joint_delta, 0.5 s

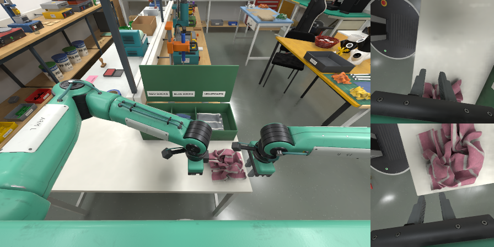R joints 89 64 -110 140 -107 77 -11, 362 -254 97, 1 0 -100, 100 -1 1, 28. L joints 84 13 -100 121 79 -84 19, 364 -33 108, 1 1 -100, 100 -1 1, 26. Torso joints 695. Base. Head 0 49. Camera 133 -2 634, 66 0 -75, 0 -100 0

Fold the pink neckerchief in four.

R452498479487432472513500 L474431490449478504523500 B500500500
